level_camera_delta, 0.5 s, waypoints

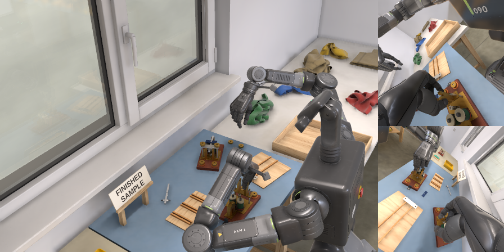R 198 977 1513, 0 100 -1, -69 0 -72, 9, tips 15 30 124, 15 65 126, 7 43 74, -10 40 66, -21 39 59. L 183 1058 1209, -15 98 10, -58 -1 -82, 6, tips 16 -32 124, 15 -61 125, 6 -45 63, -10 -43 56, -22 -41 51. Base. Camera 1167, -2 54 84, 100 4 0

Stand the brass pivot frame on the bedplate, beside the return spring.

R500500500500500500501t500501500i499499500m500500500r500500500l500500500 L499536500500500500494t503471488i506530486m500500500r500500500l501501501 B500500500
